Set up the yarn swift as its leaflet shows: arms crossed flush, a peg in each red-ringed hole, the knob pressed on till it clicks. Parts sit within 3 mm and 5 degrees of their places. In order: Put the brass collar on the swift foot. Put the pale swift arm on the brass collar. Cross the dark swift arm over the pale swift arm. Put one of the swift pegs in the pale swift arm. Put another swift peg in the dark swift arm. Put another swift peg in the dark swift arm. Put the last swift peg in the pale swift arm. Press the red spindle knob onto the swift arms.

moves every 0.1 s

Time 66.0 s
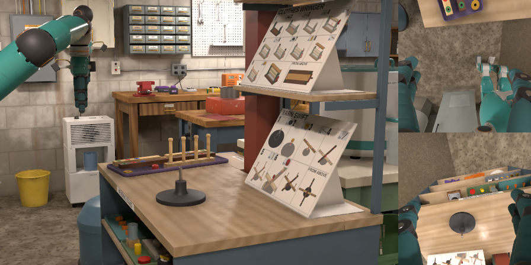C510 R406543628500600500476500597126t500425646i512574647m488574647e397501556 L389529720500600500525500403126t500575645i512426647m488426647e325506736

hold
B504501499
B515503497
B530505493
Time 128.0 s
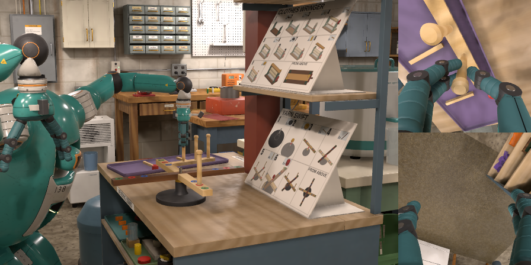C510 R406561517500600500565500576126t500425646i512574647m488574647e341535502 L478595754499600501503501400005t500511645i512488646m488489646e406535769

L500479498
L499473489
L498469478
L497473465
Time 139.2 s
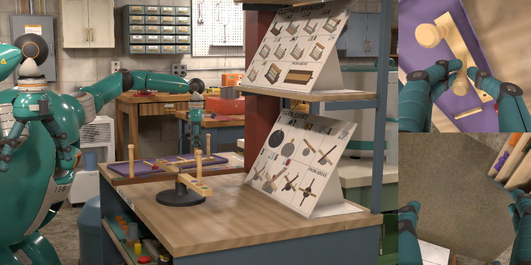C510 R406561517500600500565500576126t500425646i512574647m488574647e341535502 L491598762499600501503501400006t500512645i512489646m488488646e417533765

Li500501500
hold
hold
L500493500
L500486500
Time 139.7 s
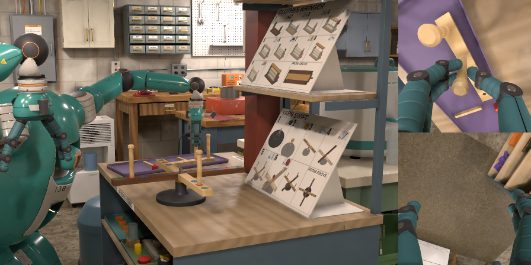C510 R406561517500600500565500576126t500425646i512574647m488574647e341535502 L491596762499600501503501400006t500512645i512489646m488488646e417533765

L500482499
L500481496
L500480484500501500500
L500480471500502500500
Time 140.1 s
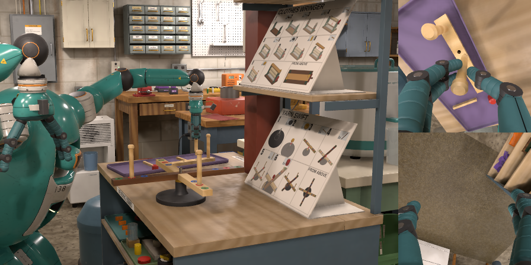C510 R406561517500600500565500576126t500425646i512574647m488574647e341535502 L491588757500600501502501400006t500512645i512489646m488488646e417532765

L500482458501503500500
L501485451501504500500
L501488449500504500500i500502500
L500490449500504501500
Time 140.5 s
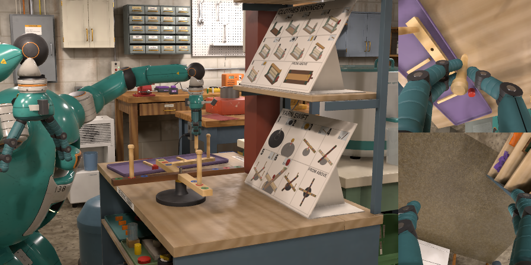C510 R406561517500600500565500576126t500425646i512574647m488574647e341535502 L491581737500600502497502400006t500512645i512489646m488488646e421531763

L501492448500503501500
L503492448500503500500e523493485
L506491448500503500500e525492482
L507491449500503500500e528492478
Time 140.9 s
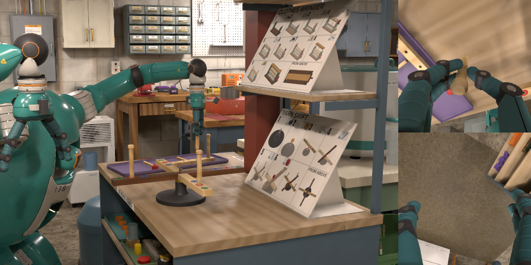C510 R406561517500600500565500576126t500425646i512574647m488574647e341535502 L493578714500600503492503400005t500512645i512489646m488488646e431528756

L509492449500503500500
L512491450500503500500
L514491450500503500500
L516492451500503500500i500501499
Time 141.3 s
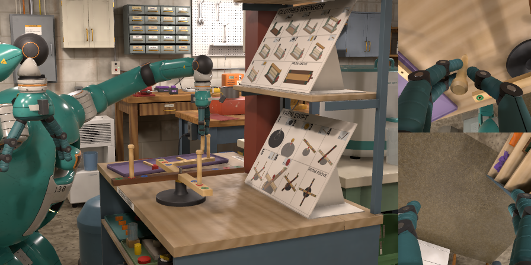C510 R406561517500600500565500576126t500425646i512574647m488574647e341535502 L499574692500600503488503401005t500512645i512489646m488488646e444526744

L518492452500504500500
L520491452500504499500e525491458
L522492453500503499500
L522492453500503499500
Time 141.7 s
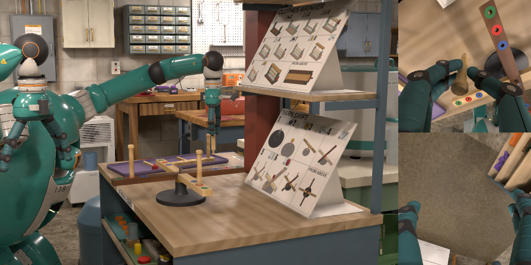C510 R406561517500600500565500576126t500425646i512574647m488574647e341535502 L508570672500600504483504402005t500512645i512489646m488488646e456523726

L522495453500504499500
L521498456501504499500
L516505466501503500500
L511511477t500499500
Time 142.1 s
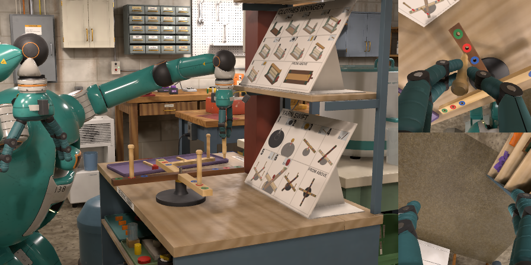C510 R406561516500600500565500576126t500425646i512574647m488574647e341535502 L516571655500600505478505403005t500512645i512489646m488488646e463524705

L506515489
L502514497
L500509500
hold
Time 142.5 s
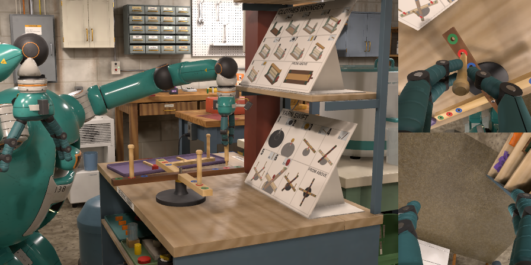C510 R406561517500600500565500576126t500425646i512574647m488574647e341535502 L517576653501600505478505403006t500512645i512489646m488488646e465526703

hold
hold
L499502502
L499504504
L500505503
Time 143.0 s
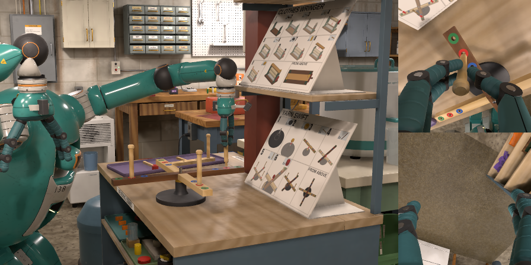C510 R406561517500600500565500576126t500425646i512574647m488574647e341535502 L517577654501600505478505403006t500512645i512489646m488488646e465527704

L500505501
L500506500
L500506500
L500509500
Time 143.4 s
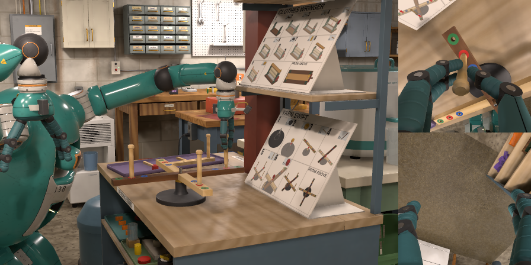C510 R406561517500600500565500576126t500425646i512574647m488574647e341535502 L517579654501600505478505403006t500512645i512489646m488488646e465528705

L500511500
L500508500
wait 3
Lt500499500
Lt500501500i500499500m500499500
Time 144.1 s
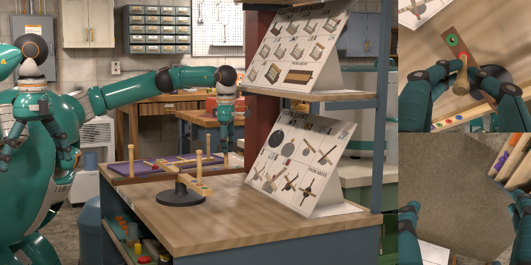C510 R406561517500600500565500576126t500425646i512574647m488574647e341535502 L517582654501600505478505403006t500512645i512490646m488488646e465529705

Lt500502500i500497500m500497500
Lt500504500i500496500m500496500
Lt500505500i500495500m500495500
Lt500508500i500493500m500494500
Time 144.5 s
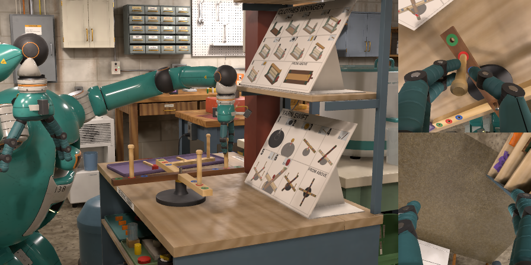C510 R406561517500600500565500576126t500425646i512574647m488574647e341535502 L517582654501600505478505403013t500515645i512486646m488484646e465529705

Li500494501
hold
Lm500498500
Li500498500
Li500499500
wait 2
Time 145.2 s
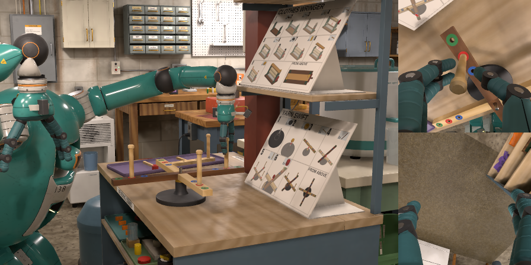C510 R406561517500600500565500576126t500425646i512574647m488574647e341535502 L517582654501600505478505403025t500522645i512479647m488479646e465529705

L500490501
L499478501
L497467504
L494465510
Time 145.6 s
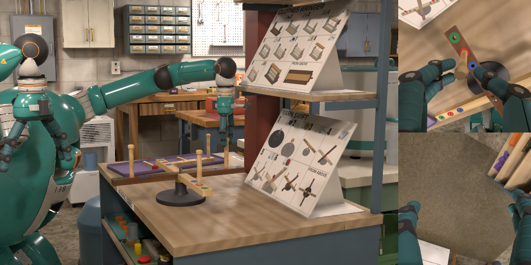C510 R406561517500600500565500576126t500425646i512574647m488574647e341535502 L516574655501600505478505403025t500522645i512479647m488479646e464526705

L486473525
L479486539e484489543
L475496546
L474500547499500501500
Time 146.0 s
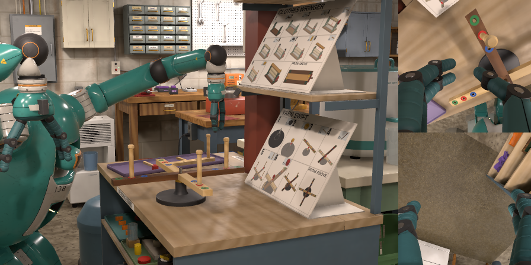C510 R406561517500600500565500576126t500425646i512574647m488574647e341535502 L508566669501600505478505403025t500522645i512479647m488479646e458521721

L475503546
L476504546
L477505548
L480505549
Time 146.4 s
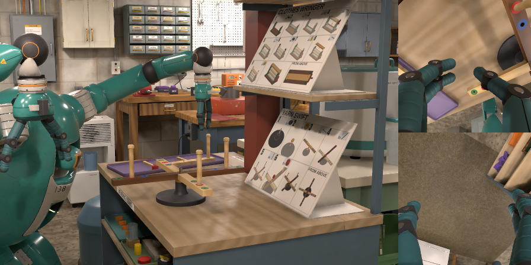C510 R406561517500600500565500576126t500425646i512574647m488574647e341535502 L497568689501600504478504403025t500522645i512479647m488479646e446523741

L484505550499500501500
L488505551
L492504552
L496504553
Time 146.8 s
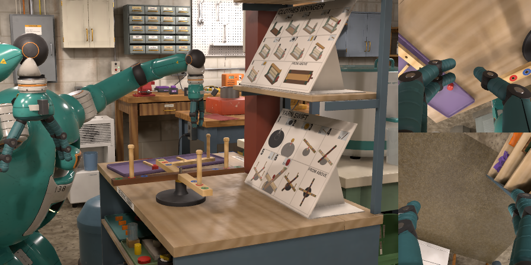C510 R406561517500600500565500576126t500425646i512574647m488574647e341535502 L491570712500600502477502403025t500522645i512479647m488479646e433527754

L501505553
L506505552
L510504551500500500500
L512504551
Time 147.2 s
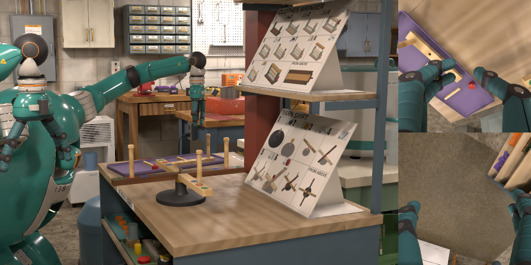C510 R406561517500600500565500576126t500425646i512574647m488574647e341535502 L493571734500600502477502403025t500522645i512479647m488479646e425529760

L514505551500500500500
L516505550e503499498
L516507550500500500500
L515508548500500500500
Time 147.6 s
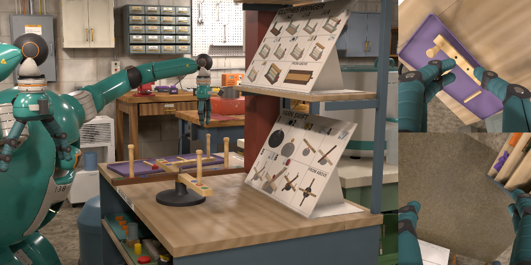C510 R406561517500600500565500576126t500425646i512574647m488574647e341535502 L499574757499600501477501403025t500522645i512479647m488479646e426530760

L513513541
L510517530
L506517516
L502515505
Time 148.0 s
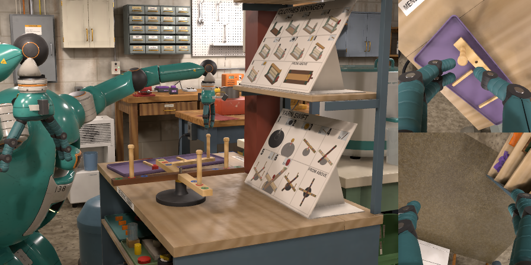C510 R406561517500600500565500576126t500425646i512574647m488574647e341535502 L503580770499600501477500403025t500522645i512479647m488479646e431532758

L500509500
hold
hold
hold
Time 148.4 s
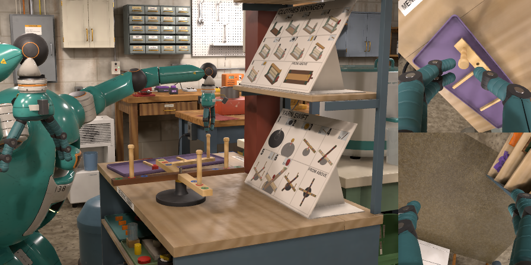C510 R406561517500600500565500576126t500425646i512574647m488574647e341535502 L503583770499600501477501403025t500522645i512479647m488479646e430532758

L500509500t500498500i500501500m500501500
L500519499t500491497i500507498m500506498
L500526499t500498500i500502500m500501500
L500528500t500491497i500507498m500507498
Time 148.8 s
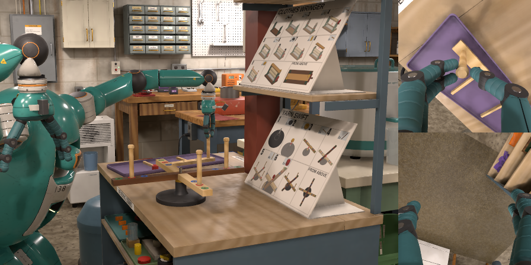C510 R406561517500600500565500576126t500425646i512574647m488574647e341535502 L503591770499600501477501403017t500517644i512483646m488482645e430534759

L500525501t500503501i500499501m500500501
L500519500t500498500i500502500m500502500
L500510500t500505502i500497501m500498501
L500503500m500498501
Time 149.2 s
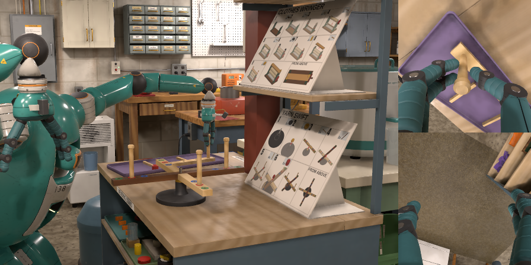C510 R406561517500600500565500576126t500425646i512574647m488574647e341535502 L503598770499600501477501403016t500517645i512484646m488483646e430535759

hold
hold
Lt500495500i500504500m500504500
Lt500495500
Lt500495500i500504500m500505500
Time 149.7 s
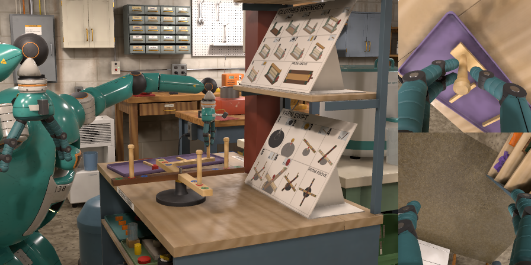C510 R406561517500600500565500576126t500425646i512574647m488574647e341535502 L503598770499600501477501403013t500515645i512485646m488485646e430535759

Lt500496500i500504500m500505500
Lt500499500i500501500m500501500
Lt500497499i500502499m500502499
Lt500499500i500501500m500501500
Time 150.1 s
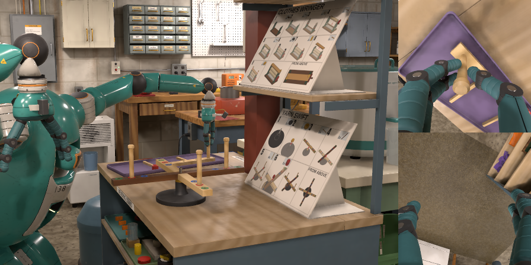C510 R406561517500600500565500576126t500425646i512574647m488574647e341535502 L503598770499600501477501403007t500512645i512488646m488488646e430535759

Lt500498500m500502500
Li500501500
Lt500498499
Lt500498499i500502499m500502499
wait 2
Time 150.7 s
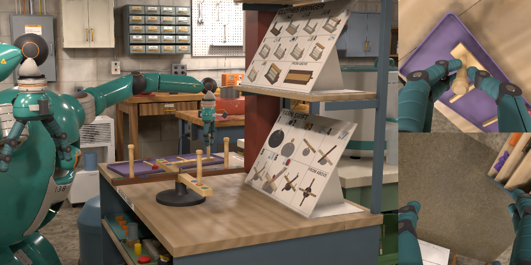C510 R406561517500600500565500576126t500425646i512574647m488574647e341535502 L503598770499600501477501403005t500511645i512488646m488489646e430535759

L500493500
L500486500
L499482499
L498481496
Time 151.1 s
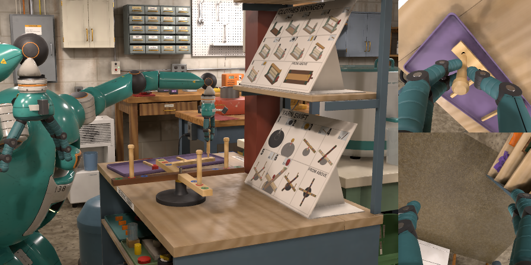C510 R406561517500600500565500576126t500425646i512574647m488574647e341535502 L503592770499600501477501403005t500511645i512488646m488489646e429534759

L494479485
L489479473
L484481463
L481484456
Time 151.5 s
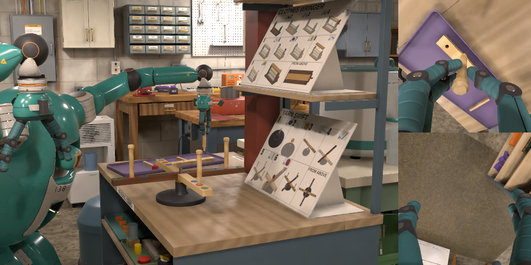C510 R406561517500600500565500576126t500425646i512574647m488574647e341535502 L498583757500600502477501403005t500511645i512489646m488489646e425532761

L480487453500500500500
L480490452
L480491452500500501500
L480490452
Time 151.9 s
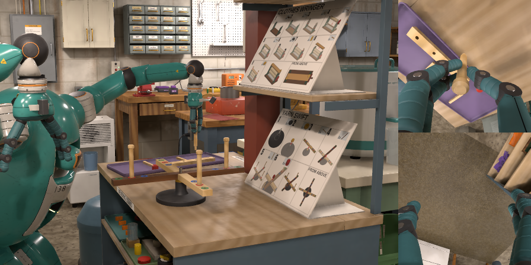C510 R406561517500600500565500576126t500425646i512574647m488574647e341535502 L489579736500600503477502403005t500511645i512489646m488489646e421531763

L480490452
L480491453500500500500
L480491452e509493493
L480491452e512492491
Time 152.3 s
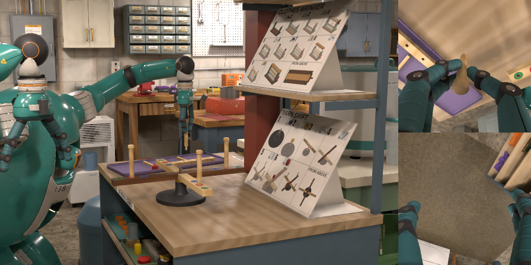C510 R406561517500600500565500576126t500425646i512574647m488574647e341535502 L481574715501600503477503403005t500511645i512489646m488489646e423529761

L480490452e515492489
L480491453500500501500e518491486
L480490452e521492484
L480492452e523492481
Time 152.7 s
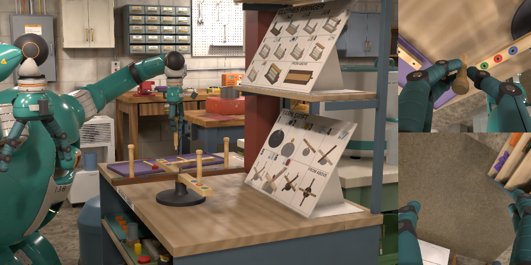C510 R406561517500600500565500576126t500425646i512574647m488574647e341535502 L472570694500600503477503403005t500511645i512489646m488489646e431525755

L480494453500500500500e523489478
L481497455e522489476
L485504464
L490511476
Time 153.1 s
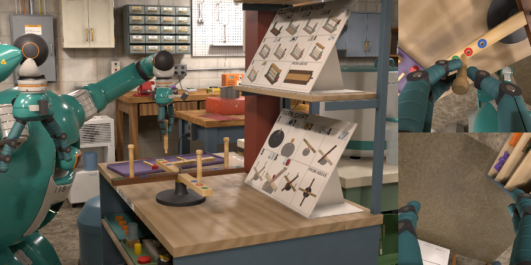C510 R406561516500600500565500576126t500425646i512574647m488574647e341535502 L465571677501600504477504403005t500511645i512489646m488489646e441521746

L495514488
L498514497
L500508500
L500503500
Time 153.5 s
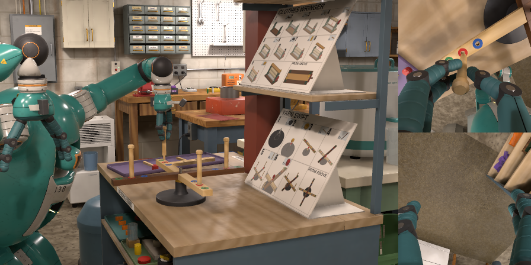C510 R406561517500600500565500576126t500425646i512574647m488574647e341535502 L464575675501600503477503403005t500511645i512489646m488489646e443522744

hold
hold
L501502502
L502504503
L501505502
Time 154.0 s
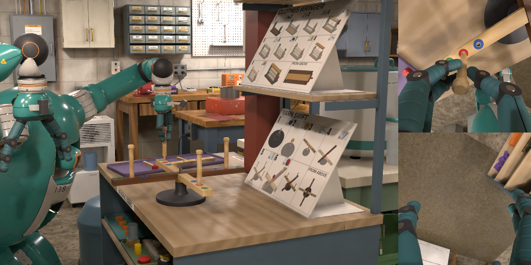C510 R406561517500600500565500576126t500425646i512574647m488574647e341535502 L465576675500600503477503403005t500511645i512489646m488489646e442523745

L500505500
L500506500
L500507500
L500509500
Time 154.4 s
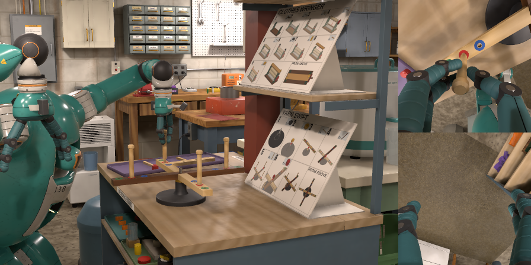C510 R406561517500600500565500576126t500425646i512574647m488574647e341535502 L465579676501600503477503403005t500511645i512489646m488489646e443524745

L500510500
L500507500
hold
hold
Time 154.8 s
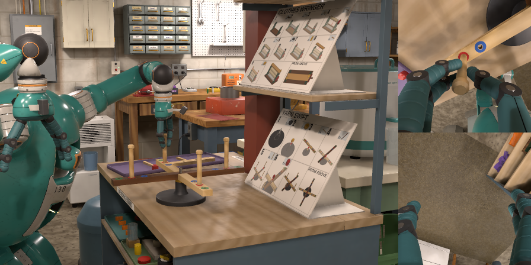C510 R406561517500600500565500576126t500425646i512574647m488574647e341535502 L465582676501600503477503403005t500511645i512488646m488489646e443525745

hold
Li500501500m500501500
L500500500t500499500i500501500m500501500
Lt500502500i500498500m500498500
Lt500503500i500497500m500497500
Lt500505500i500495500m500495500
Lt500509500i500492500m500492500
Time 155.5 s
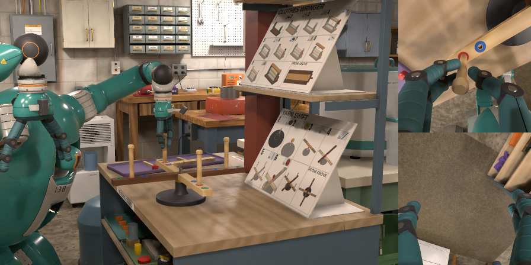C510 R406561517500600500565500576126t500425646i512574647m488574647e341535502 L465582675501600503477503403011t500514645i512486646m488487646e443525745

Li500494500m500493500
hold
hold
Lt500501500
Li500499500m500499500
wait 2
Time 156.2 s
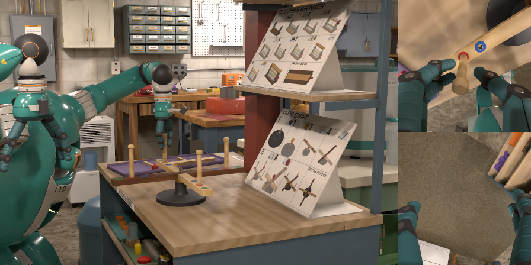C510 R406561517500600500565500576126t500425646i512574647m488574647e341535502 L465582676501600503477503403025t500522645i512479646m488479646e443525745

L500491500
L500480501
L500469503500501500500e495489499
L499465507500503500500e491488503
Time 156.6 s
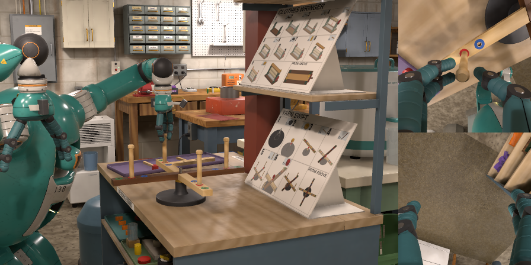C510 R406561517500600500565500576126t500425646i512574647m488574647e341535502 L465574676501600503477503403025t500522645i512479646m488479646e442522745

L494477523500508500500
L490493540499512501500
L488506548499513501500
L487512548500512500500
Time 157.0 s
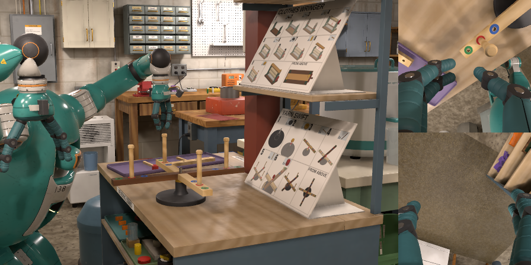C510 R406561517500600500565500576126t500425646i512574647m488574647e341535502 L461569691500600502462502407025t500522645i512479646m488479646e429524756

L487515546500510500500
L488515546500510500500
L488515547500509501500
L488516546500508501500
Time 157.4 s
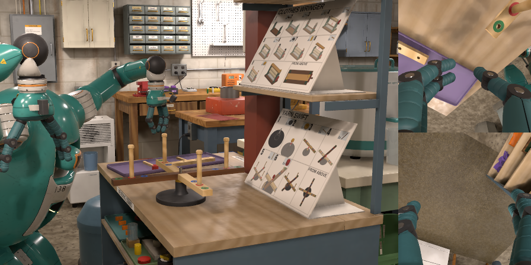C510 R406561517500600500565500576126t500425646i512574647m488574647e341535502 L456575711500600501449501414025t500522645i512479646m488479646e408530767

L488522543500508500500e454514512
L490529538501508500500e459513509
L492537529500509500500e469508503
L494542520500509501500e478505502
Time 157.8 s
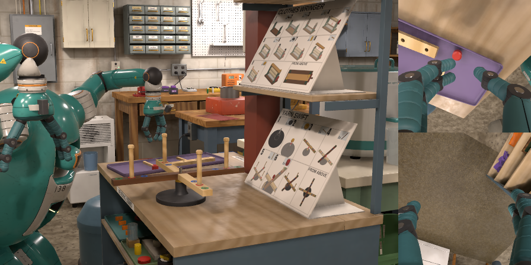C510 R406561517500600500565500576126t500425646i512574647m488574647e341535502 L451588727500600501439500421025t500522645i512479646m488479646e391535771

L497539511500508500500
L499534505500506500500
L499525502500503500500
L500517500
